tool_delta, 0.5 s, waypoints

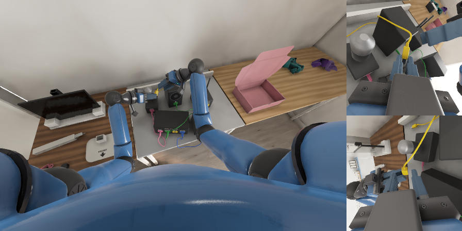R -60 499 471, -73 67 10, 67 69 29, 34. L -119 545 442, 70 51 49, 71 -43 -56, 13. Base. Camera 781, 0 87 49, 100 0 0

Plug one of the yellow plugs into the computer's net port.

R498501546501500504500 L500500500500500500487 B500500500
